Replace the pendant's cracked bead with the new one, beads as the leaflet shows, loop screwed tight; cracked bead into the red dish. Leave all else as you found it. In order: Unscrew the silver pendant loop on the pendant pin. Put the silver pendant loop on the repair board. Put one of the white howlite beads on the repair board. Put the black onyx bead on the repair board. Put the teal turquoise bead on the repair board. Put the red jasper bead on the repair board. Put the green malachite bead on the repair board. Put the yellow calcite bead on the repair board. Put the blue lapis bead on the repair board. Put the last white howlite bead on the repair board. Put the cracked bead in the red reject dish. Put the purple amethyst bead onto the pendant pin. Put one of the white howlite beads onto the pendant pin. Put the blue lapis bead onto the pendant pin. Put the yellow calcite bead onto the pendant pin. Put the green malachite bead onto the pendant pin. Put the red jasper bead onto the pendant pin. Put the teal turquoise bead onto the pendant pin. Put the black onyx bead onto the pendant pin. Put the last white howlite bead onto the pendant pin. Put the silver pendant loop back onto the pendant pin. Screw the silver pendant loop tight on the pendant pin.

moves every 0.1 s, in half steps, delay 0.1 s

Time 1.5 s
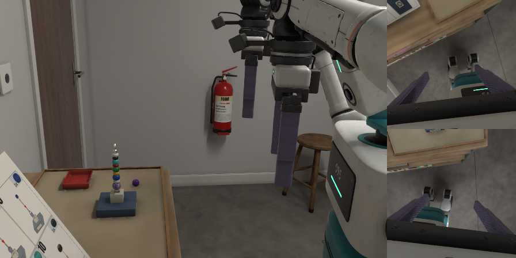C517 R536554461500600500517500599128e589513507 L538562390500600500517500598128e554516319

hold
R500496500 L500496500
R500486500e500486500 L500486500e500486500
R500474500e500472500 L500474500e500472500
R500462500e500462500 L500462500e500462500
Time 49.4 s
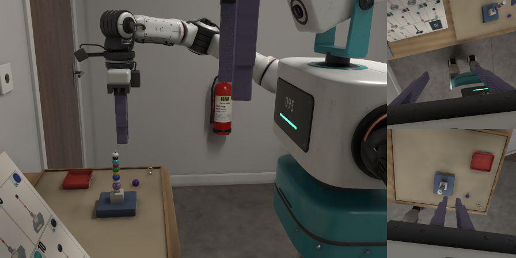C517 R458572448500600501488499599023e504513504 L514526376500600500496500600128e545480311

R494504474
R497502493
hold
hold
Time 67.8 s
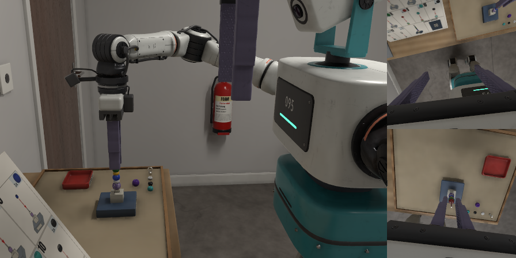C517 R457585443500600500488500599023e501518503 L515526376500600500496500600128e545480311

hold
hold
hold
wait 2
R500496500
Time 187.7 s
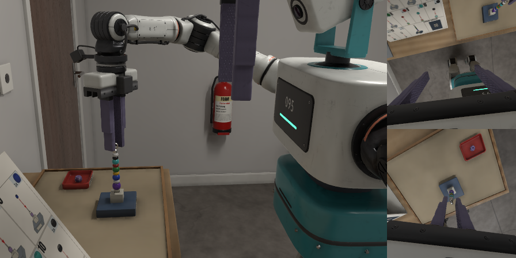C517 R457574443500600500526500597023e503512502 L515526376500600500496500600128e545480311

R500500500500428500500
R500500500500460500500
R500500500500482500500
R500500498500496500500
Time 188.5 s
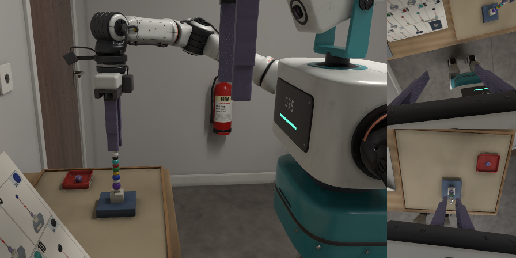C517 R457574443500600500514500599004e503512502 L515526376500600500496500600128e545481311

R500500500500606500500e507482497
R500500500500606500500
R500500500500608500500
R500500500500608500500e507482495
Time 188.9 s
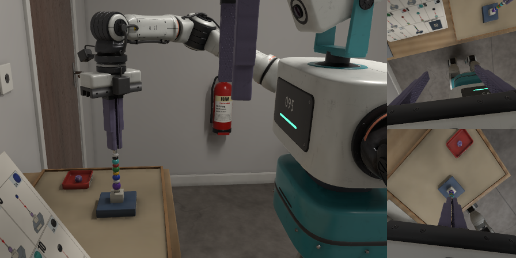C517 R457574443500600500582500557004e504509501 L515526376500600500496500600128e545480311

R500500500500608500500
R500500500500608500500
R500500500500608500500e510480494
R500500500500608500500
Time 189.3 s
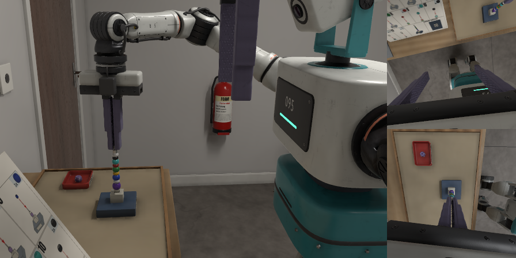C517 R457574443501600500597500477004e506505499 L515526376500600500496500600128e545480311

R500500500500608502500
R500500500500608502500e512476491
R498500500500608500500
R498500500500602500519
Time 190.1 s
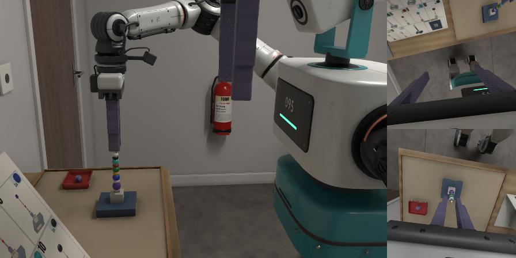C517 R457574443500600500512500401023e509498496 L515526376500600500496500600128e545481311

hold
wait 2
R500500500500488500500
R500500500500470500500
R500500500500438500500e495508503
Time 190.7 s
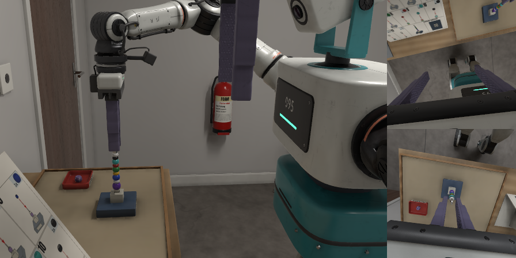C517 R457574443500600500519500402023e508499497 L515526376500600500496500600128e545481311

R500500500500408500500
R500500500500394500500
R500502500500392500500
R500500500500392500500e492516506
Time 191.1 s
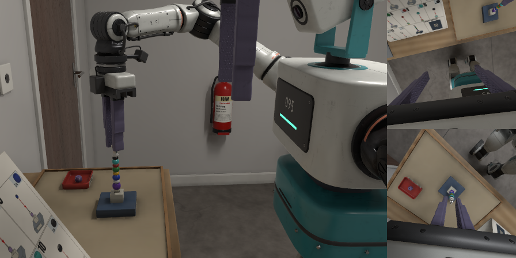C517 R457574443500600500578500437023e506504499 L515526376500600500496500600128e545481311

R500500498500392500500
R500500498500392500500
R500500500500392500500
R500500502500392500500e495514505
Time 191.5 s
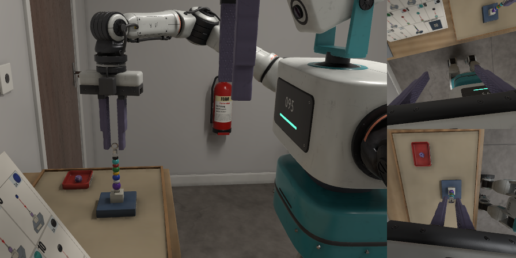C517 R457574443500600500599500516023e505508501 L515526376500600500496500600128e545481311

R500500500500392500500
R500500500500392500500
R500502500500392500500
R500500500502392500500e496510501
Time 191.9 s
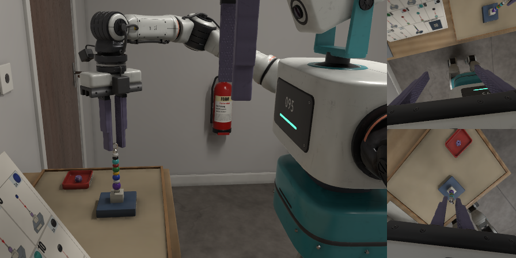C517 R457574443500600499554500584023e503512502 L515526376500600500496500600128e545481311

R500500500502398500477
R500500500500426500500
R500500500500460500500
R500500500500482500500
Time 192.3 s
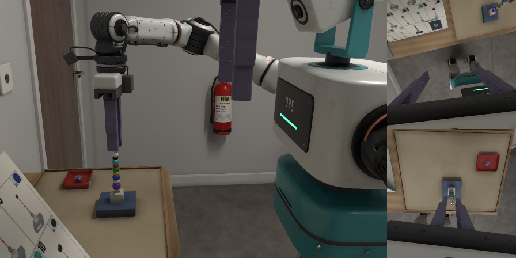C517 R457574443500600500492500600005e503514502 L515526376500600500496500600128e545480311

R500500500500496500500
R500500500500512500500
R500500500500530500500
R500500500500562500500
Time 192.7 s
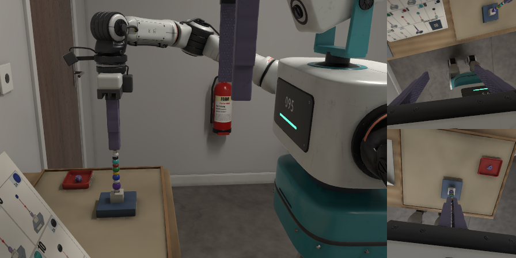C517 R457574443500600500495500600004e503513502 L515526376500600500496500600128e545480311

R500500500500592500500e505482495
R500500500500606500500
R500500500500608500500
R500500500500608500500e507482495
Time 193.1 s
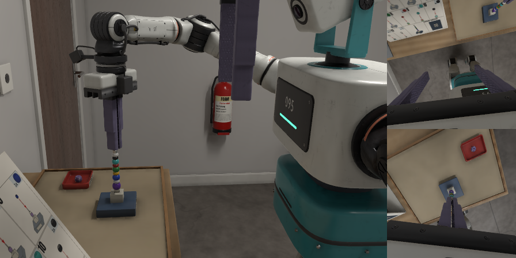C517 R457574443500600500561500579004e504510501 L515526376500600500496500600128e545480311

R500500500500608500500
R500500500500608500500
R500500500500608500500e510480494
R500500500500608500500
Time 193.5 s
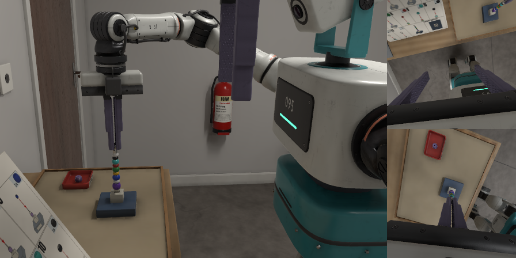C517 R457574443500600500600500508004e505506500 L515526376500600500496500600128e545481311

R500500500500608500500
R500500500500608500500
R500500500500608500500e510476490
R500500500500608500500
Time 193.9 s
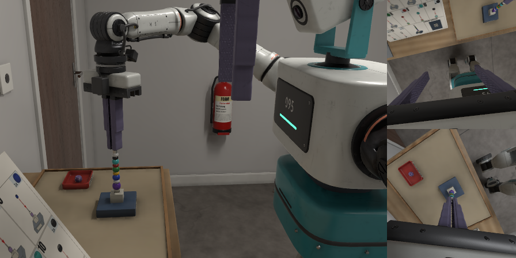C517 R457574443501600500573499432004e507502498 L515526376500600500496500600128e545481311

R500500500500602500519
R500500500500574500500
R500500500502542500500
R500500500502518500500
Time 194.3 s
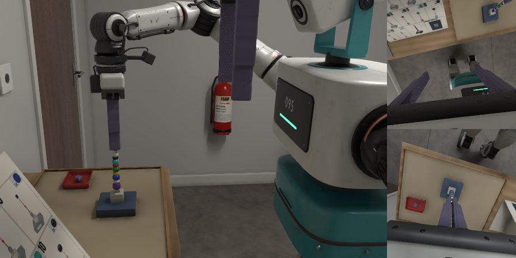C517 R457574443501600500516500401018e508499496 L515526376500600500496500600128e545481311

R498500500500502502500
R498500500500488502500
R500500500500470500500
R502500500500438498500e495508505
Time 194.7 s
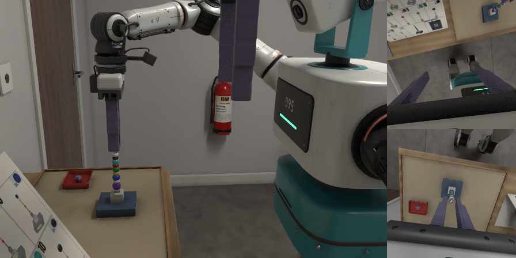C517 R457574443500600500519500402023e508499497 L515526376500600500496500600128e545481311

R500500500500408500500
R500500500500394500500
R500500500500392500500
R500500502500392500500e492518506
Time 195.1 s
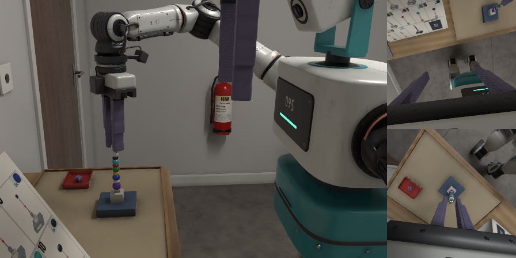C517 R457574443500600500578500437023e506504499 L515526376500600500496500600128e545480311

R500500500500392500500
R500500500500392500500
R500502500500392500500
R500500500500392500500e493514503
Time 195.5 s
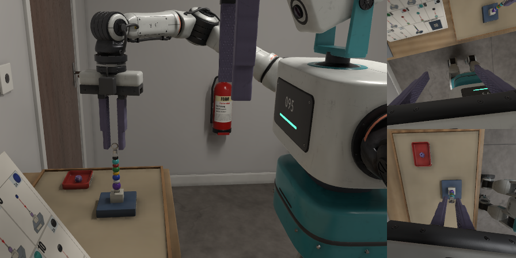C517 R457574443500600500599500516023e505508501 L515526376500600500496500600128e545480311

R500500500500392500500
R500500500502392500500
R500500500502392500500
R500500500500392500500e494512501
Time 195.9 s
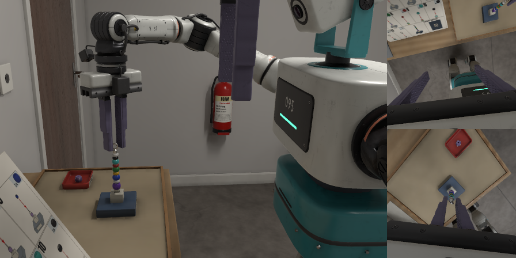C517 R456574443500600500554500584023e503512502 L515526376500600500496500600128e545480311

R500500500500398500477
R500500500500426500500
R500502500500458498500
R500500500500482500500
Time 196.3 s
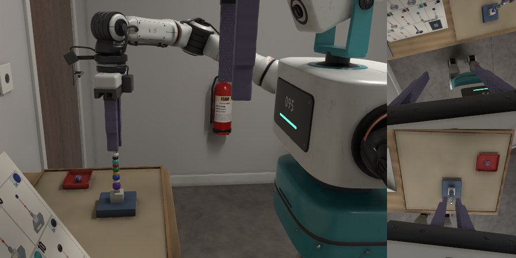C517 R457574443500600500492500600023e502514502 L515526376500600500496500600128e545480311

hold
hold
hold
hold
hold
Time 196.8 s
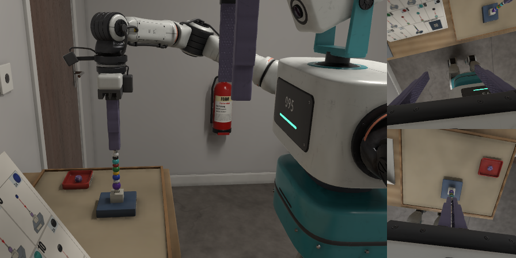C517 R457574443500600500488500599004e502514502 L514526376500600500496500600128e545480311

R500500500500512500500
R500500500500530500500
R500498500500562500500e505486497
R500498500500592500500
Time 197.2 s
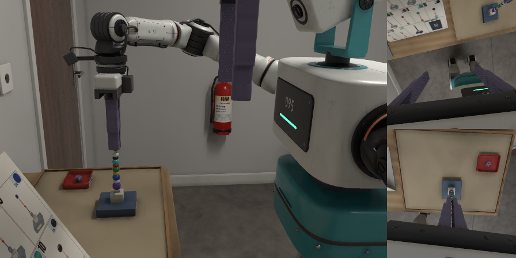C517 R457574443500600500514500599004e503513502 L514526376500600500496500600128e545480311

R500500500500606500500
R500500500500608500500e505482495
R500500500500608500500
R500500500500608500500
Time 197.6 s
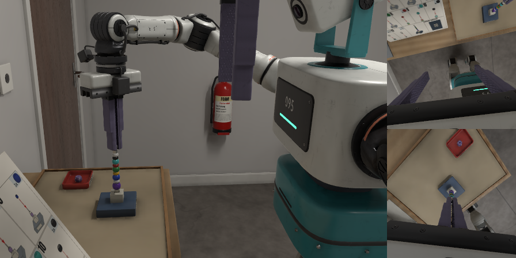C517 R457574443500600500582500557004e504509501 L515526376500600500496500600128e545480311

R500500500500608500500e508480494
R500500500500608500500
R500498500500608500500
R500498500500608500500
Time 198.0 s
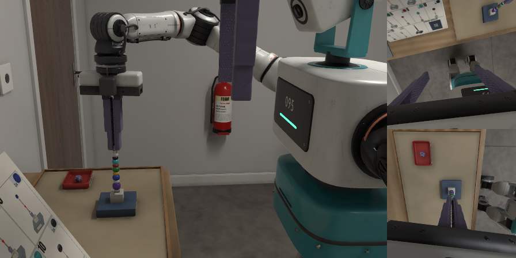C517 R457574443500600500597500477004e506505500 L515526376500600500496500600128e545480311

R500498500500608500500e510476490
R500500500500608500500
R500500500500608500500
R500498500500602500519
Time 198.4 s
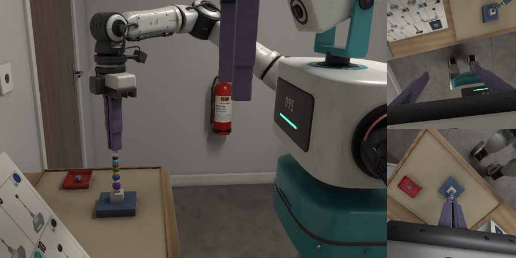C517 R457574443501600500548499412004e507501498 L515526376500600500496500600128e545480311

R500498500500574500500
R500498500502542500500e506486491
R500498500502518500500
R500500500500502500500
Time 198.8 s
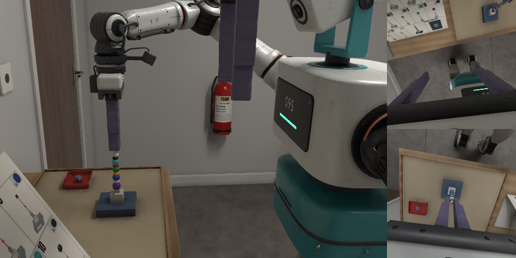C517 R457574443501600500512500401023e509498496 L515526376500600500496500600128e545480311

R500502500500488500500
R500500500500472500500
R500500500500438500500
R500500500500406500500
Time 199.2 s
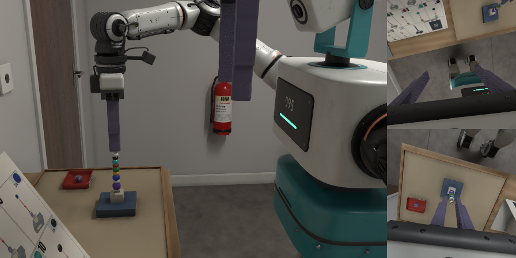C517 R457574443500600500537500407023e508500497 L515526376500600500496500600128e545480311

R500502502500394500500e493518511
R500500502500392500500
R500500500500392500500
R500500498500392500500
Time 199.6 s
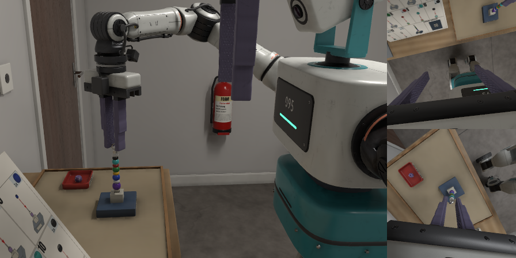C517 R457574443500600500593500465023e506505499 L515526376500600500496500600128e545480311

R500500500500392500500e493516505
R500500500500392500500
R500500500500392500500
R500502500500392500500e493516503
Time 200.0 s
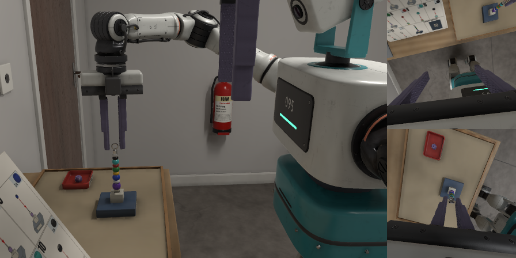C517 R457574443500600500589500546023e504509501 L515526376500600500496500600128e545480311

R500500500500392500500
R500500500500394500500
R500500500502394500500
R500500500502398500477e496510501
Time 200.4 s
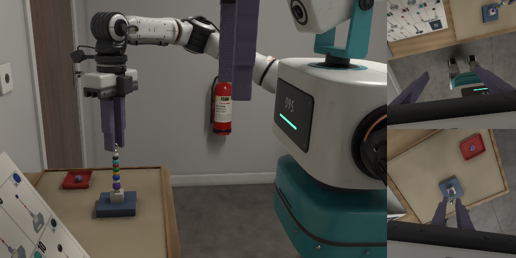C517 R457574443500600500526500596023e503513502 L515526376500600500496500600128e545481311

R500500500500426500500
R500500500500458500500
R500500500500482500500
hold
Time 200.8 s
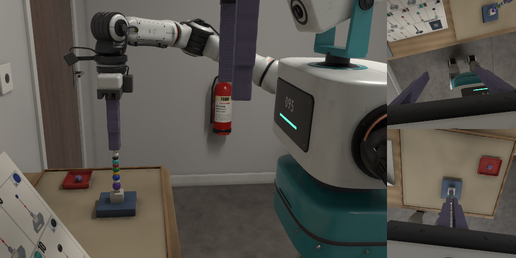C517 R457574443500600500488500599004e502514502 L515526376500600500496500600128e545481311

R500500500500512500500
R500500500500528500500
R500500500500554500500
R500500500500578500500e505482495
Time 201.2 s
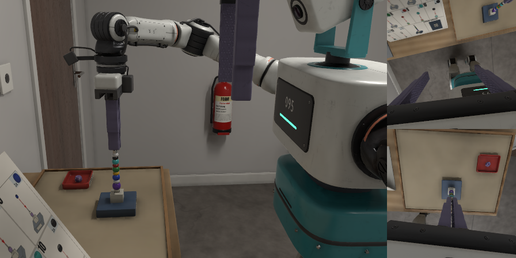C517 R457574443500600500511500599004e503513502 L515526376500600500496500600128e545481311

R500500500500588500500
R500500500500590500500
R500500500500590500500
R500500500500592500500
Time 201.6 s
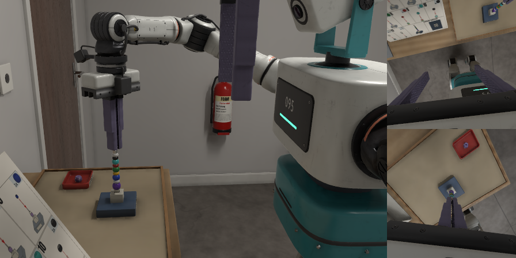C517 R457574443500600500571500570004e504510501 L515526376500600500496500600128e545480311

R500500500500592500500e507484495
R500500500500586500500
R500500500500564500500
R500500500500540500500
